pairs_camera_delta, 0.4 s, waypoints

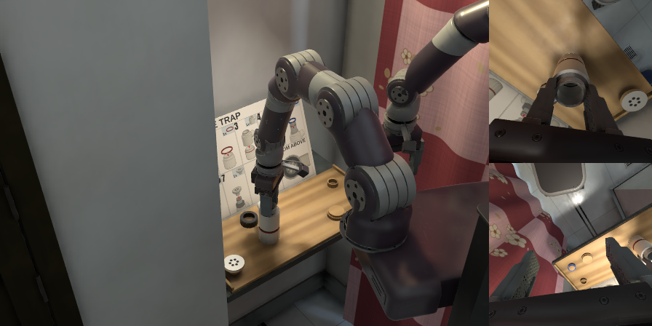R 343 19 1362, 3 79 61, -98 15 -15, 94. L 68 115 1583, 3 79 61, -36 57 -73, 40. Base. Camera 1182, -2 -79 -61

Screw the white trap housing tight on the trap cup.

R: position x=-1 y=+0 z=+0 | L: position x=+0 y=+3 z=+3 rotation rx=+1.5 ry=+44.2 rz=+33.9 grip=-12 | base forward=+0 left=+0 turn_left=+0.0
